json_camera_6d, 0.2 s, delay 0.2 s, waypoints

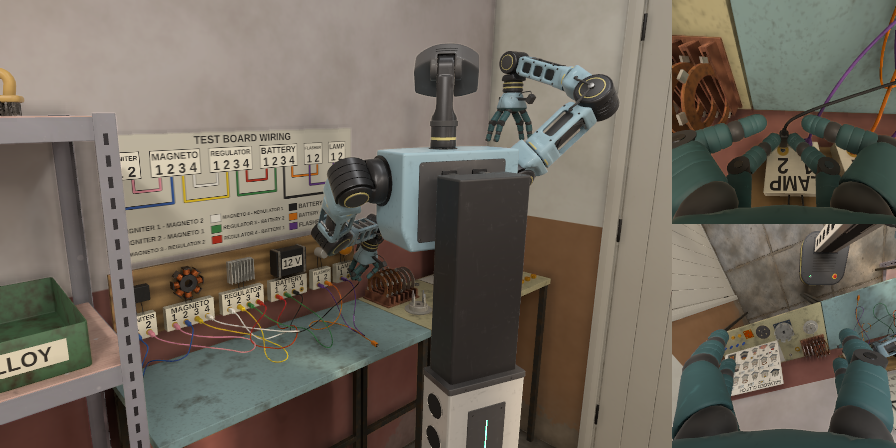R 542 -272 1508, 1 98 22, -93 9 -37, 112, tips 19 -66 131, 19 66 131, -19 66 131, -19 -66 131. L 84 195 1729, -22 86 46, -75 15 -64, 29, tips 19 23 109, 19 -23 109, -19 -11 133, -19 11 133. Base. Camera 692, -1 -98 -22
{"right": {"position": [0.542, -0.272, 1.508], "rotation": [0.378, 0.197, -0.904, -0.926, 0.088, -0.368], "gripper": 0.112, "thumb": [0.019, -0.066, 0.131], "index": [0.019, 0.066, 0.131], "middle": [-0.019, 0.066, 0.131], "ring": [-0.019, -0.066, 0.131]}, "left": {"position": [0.084, 0.195, 1.729], "rotation": [0.621, 0.492, -0.610, -0.751, 0.152, -0.642], "gripper": 0.029, "thumb": [0.019, 0.023, 0.109], "index": [0.019, -0.023, 0.109], "middle": [-0.019, -0.011, 0.133], "ring": [-0.019, 0.011, 0.133]}, "base": [0.000, 0.000, 0.000]}

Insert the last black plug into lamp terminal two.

{"right": {"position": [0.541, -0.272, 1.508], "rotation": [0.378, 0.197, -0.905, -0.926, 0.088, -0.368], "gripper": 0.112, "thumb": [0.019, -0.066, 0.131], "index": [0.019, 0.066, 0.131], "middle": [-0.019, 0.066, 0.131], "ring": [-0.019, -0.066, 0.131]}, "left": {"position": [0.074, 0.193, 1.741], "rotation": [0.625, 0.491, -0.607, -0.748, 0.155, -0.645], "gripper": 0.030, "thumb": [0.019, 0.023, 0.109], "index": [0.019, -0.024, 0.109], "middle": [-0.019, 0.007, 0.125], "ring": [-0.019, -0.006, 0.125]}, "base": [0.000, 0.000, 0.000]}
